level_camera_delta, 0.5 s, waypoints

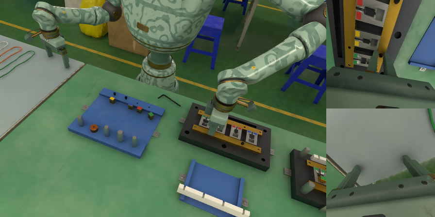R -411 630 851, 0 100 0, -80 0 60, 110. L 232 587 470, 0 100 -1, -33 -1 -94, 15. Base. Camera 644, 8 73 68, 99 -11 0

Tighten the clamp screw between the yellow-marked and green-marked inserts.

L499499500500588499485 B500500500
